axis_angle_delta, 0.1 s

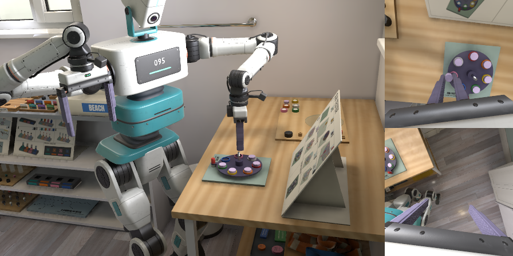R 262 -359 304, 0 0 -100, 0 -100 0, 128. L 370 166 66, -1 0 -100, 69 -72 -1, 24. Base. Camera 1287 -889 748, -68 61 -40, 69 72 -7

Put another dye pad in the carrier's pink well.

right position: 0.0 0.0 0.0; rotation: 1.00 -0.03 0.01 0.1
left position: 0.4 -1.4 -0.5; rotation: -0.76 -0.64 -0.13 0.5; gripper: 1.4
base: 0.0 0.0 0.0
